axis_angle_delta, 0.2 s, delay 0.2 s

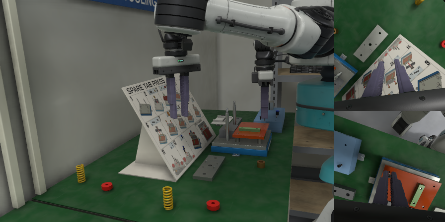R 317 -49 101, 0 -1 -100, -57 82 -1, 7. L 361 340 178, 0 0 -100, 25 97 0, 26. Base. Camera -244 907 370, 74 -64 -22, -66 -75 -6

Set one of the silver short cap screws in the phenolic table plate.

right position: 0.0 0.0 -0.7; rotation: -0.51 -0.86 0.04 0.2; gripper: 0.0
left position: 0.0 0.0 0.0
base: 0.0 0.0 0.0
